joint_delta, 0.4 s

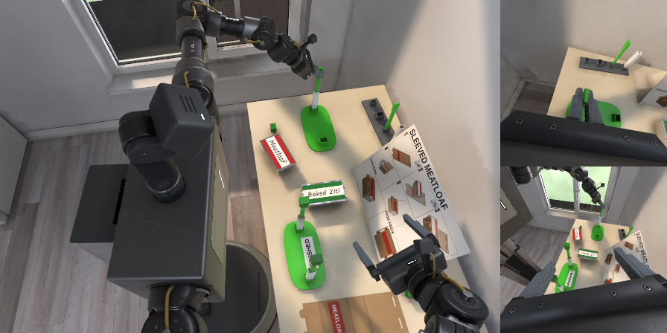R joints 90 37 -64 101 -63 39 -127, 485 -65 464, -24 82 -52, 88 41 23, 110. L joints 94 102 -110 110 -29 -14 -85, 451 635 229, 72 8 -69, 11 -99 0, 6. Torso joints 837. Camera 248 -298 1183, -5 49 -87, 100 0 -6

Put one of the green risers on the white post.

L499497503500492496502533
